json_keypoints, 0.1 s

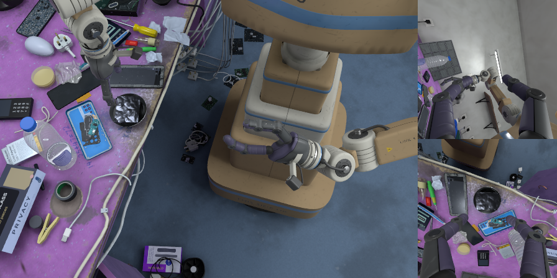R 281 -412 911, 0 0 -100, 96 27 0, 71, tips 0 -44 146, 0 43 147. L 370 -89 1023, 15 -86 50, -19 47 86, 55, tips 0 36 146, 0 -36 147. Camera 682 -30 1744, -36 -14 -92, -29 96 -4
{"right": {"points": [280.7, -411.7, 1031.1, 237.0, -424.1, 911.1, 324.3, -399.9, 911.0], "thumb": [0.0, -44.3, 145.9], "index": [0.0, 42.9, 146.7]}, "left": {"points": [352.1, 13.4, 963.9, 363.1, -71.7, 1055.7, 377.2, -106.7, 991.1], "thumb": [0.0, 35.9, 146.3], "index": [0.0, -35.6, 146.5]}}

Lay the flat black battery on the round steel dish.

{"done": true}
